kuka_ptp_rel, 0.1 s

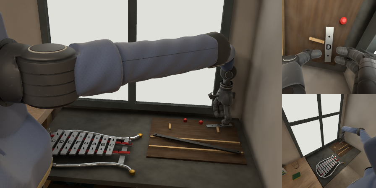R joints 88 49 -115 43 -67 18 74, 886 -767 50, 6 0 -100, 96 26 5, 38, tips 0 -33 161, 15 28 159, -15 28 159. Torso joints 757. Base. Camera -580 -538 827, 90 11 -41, 13 -99 2

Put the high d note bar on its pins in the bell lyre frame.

GRIP(36.1)
